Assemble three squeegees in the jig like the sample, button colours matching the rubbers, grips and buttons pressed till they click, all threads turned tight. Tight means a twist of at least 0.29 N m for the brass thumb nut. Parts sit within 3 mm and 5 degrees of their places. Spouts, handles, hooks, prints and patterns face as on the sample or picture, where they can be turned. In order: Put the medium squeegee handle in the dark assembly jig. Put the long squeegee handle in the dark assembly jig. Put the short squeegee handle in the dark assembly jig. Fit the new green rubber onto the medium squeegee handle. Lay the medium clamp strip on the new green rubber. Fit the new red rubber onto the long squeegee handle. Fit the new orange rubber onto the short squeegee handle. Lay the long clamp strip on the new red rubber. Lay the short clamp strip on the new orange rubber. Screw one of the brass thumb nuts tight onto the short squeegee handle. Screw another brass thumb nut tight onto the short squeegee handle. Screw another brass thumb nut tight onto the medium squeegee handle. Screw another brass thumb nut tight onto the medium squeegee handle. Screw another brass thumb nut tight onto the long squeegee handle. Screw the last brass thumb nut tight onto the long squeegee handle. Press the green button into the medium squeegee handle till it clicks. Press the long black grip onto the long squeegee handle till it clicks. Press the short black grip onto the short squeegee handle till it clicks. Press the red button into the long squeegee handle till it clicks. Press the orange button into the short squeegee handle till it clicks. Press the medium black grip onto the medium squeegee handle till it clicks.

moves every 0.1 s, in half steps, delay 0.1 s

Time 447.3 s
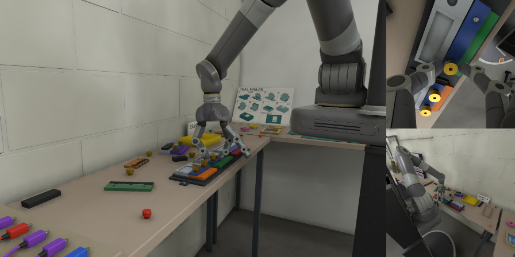C509 R521556468505600500600495505027t500473676i530610667m500524679r470610668e572423416

R502500499500388500500i500510492r500511492
R502498499500388500500i500508494r500508494
R500498500500388500500r500505496
R501500502500388500500i500503497e507472549
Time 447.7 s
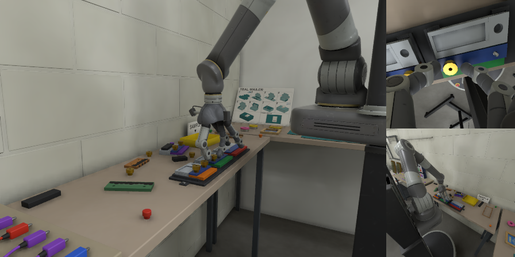C509 R521556468503600504561495579033t500471676i530621660m500527678r470623659e574414427

R501500502500390500500i500501499
R502500499500390500500
R500498500500388500500
R501498502500388500500
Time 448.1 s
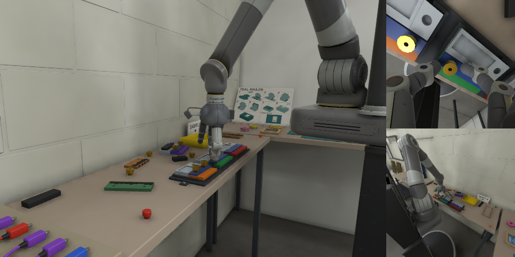C509 R521556468499600505490495599033t500471676i530624657m500527678r470624658e575408439

R501500502500390500500
R500500500500390500500
R500500500499388498500
R501498502499388498500
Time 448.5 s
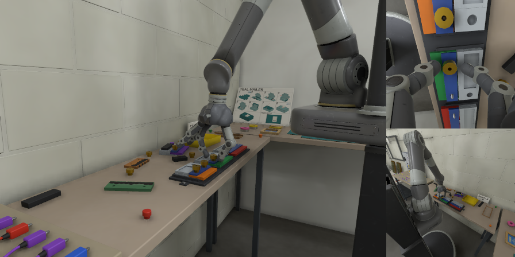C509 R521556468495600503412494547033t500471676i530625657m500528678r470624657e576404452

R501500502500392500500
R500500500498394501500e498498540
R500500500499394498500
R500500500499394498500
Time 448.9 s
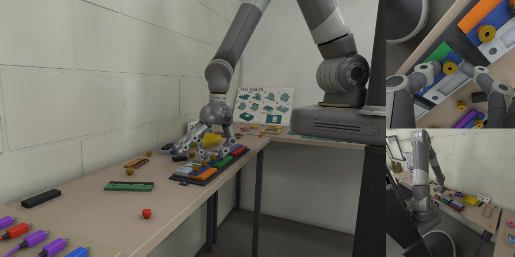C509 R521556468495600498407495465033t500471676i530625657m500528678r470624657e576403462

R500500500500392500500
R501500502500390500500
R500500500500390500500
R498500501499388498500
